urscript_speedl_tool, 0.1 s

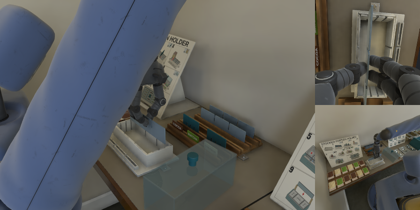R -39 427 798, -4 100 -8, -83 -8 -55, 0, tips 0 -11 176, 15 9 178, -15 9 178. Base. Camera 518, 0 44 90, 100 1 0

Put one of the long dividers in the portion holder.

speedl(in_tool([-0.019, -0.007, 0.014, 0.00, 0.00, 0.00]), a=5)
rq_move(255)
set_thumb([0.000, 0.000, 0.000])
set_index([0.000, 0.000, 0.000])
set_middle([0.000, 0.000, 0.000])
set_base([0.000, 0.000, 0.00])
